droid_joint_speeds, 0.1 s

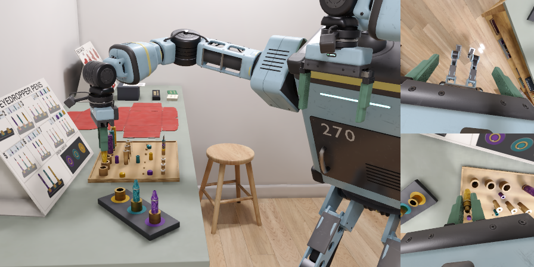R joints -26 111 42 78 105 -78 24, 498 -574 111, 0 0 -100, -37 -93 0, 15. L joints 149 21 -82 108 -57 98 -89, 363 41 326, 0 0 -100, 0 -100 0, 110. Torso joints 383. Base. Camera 1083 393 526, -68 -66 -32, -71 71 2

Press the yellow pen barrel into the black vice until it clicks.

[-0.01, 0.38, 0.07, 0.33, 0.14, 0.07, 0.60, 1.00, 0.00, -0.01, 0.00, 0.00, 0.00, 0.00, 0.01, 0.00, 0.000, 0.000, 0.000, 0.00]
